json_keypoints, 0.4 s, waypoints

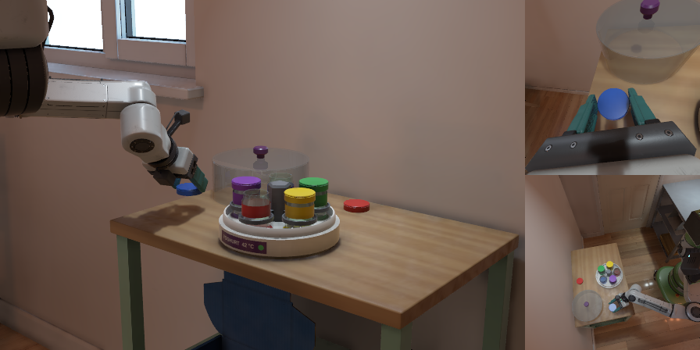R 876 177 60, 75 18 -64, 23 -97 0, 55. Camera -212 -854 469, 77 59 -25, 61 -79 0
{"arm": {"points": [786.3, 156.3, 137.5, 866.9, 213.8, 60.1, 884.4, 140.9, 60.5]}}

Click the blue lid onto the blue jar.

{"arm": {"points": [797.0, 39.6, 203.9, 887.7, 73.9, 126.4, 889.6, 10.3, 126.6]}}
